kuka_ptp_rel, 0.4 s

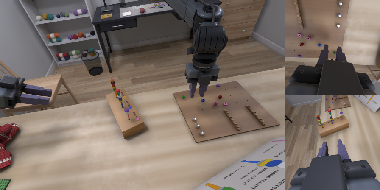R joints 2 68 -65 99 -20 28 10, 210 -225 191, 6 85 -52, 100 -7 0, 30. L joints -16 5 9 94 -36 -77 12, 314 290 106, 0 0 -100, -27 -96 1, 26. Torso joints 786. Base. Camera 648 17 512, -70 14 -70, 29 95 -10

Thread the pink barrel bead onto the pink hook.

L: PTP_REL {A1 4.22, A2 5.99, A3 4.65, A4 -13.24, A5 -2.19, A6 9.36, A7 -6.64}
